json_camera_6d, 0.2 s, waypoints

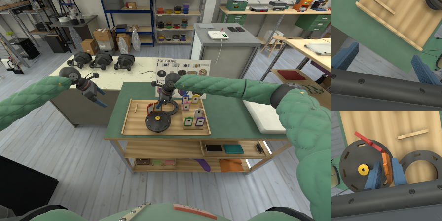R -51 -36 837, -43 60 68, 1 -75 66, 22. L -384 -71 796, 41 48 78, 37 70 -62, 110. Base. Head 0 48. Camera 744, 0 -66 -75
{"right": {"position": [-0.051, -0.036, 0.837], "rotation": [-0.903, -0.291, -0.316, 0.008, -0.748, 0.664], "gripper": 0.022}, "left": {"position": [-0.384, -0.071, 0.796], "rotation": [0.838, -0.535, -0.108, 0.366, 0.697, -0.617], "gripper": 0.110}, "base": [0.000, 0.000, 0.000], "head": [0.007, 0.837]}

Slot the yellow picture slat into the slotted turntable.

{"right": {"position": [-0.049, -0.038, 0.834], "rotation": [-0.903, -0.291, -0.315, 0.009, -0.748, 0.664], "gripper": 0.022}, "left": {"position": [-0.385, -0.071, 0.797], "rotation": [0.837, -0.536, -0.109, 0.366, 0.697, -0.617], "gripper": 0.110}, "base": [0.000, 0.000, 0.000], "head": [0.006, 0.835]}
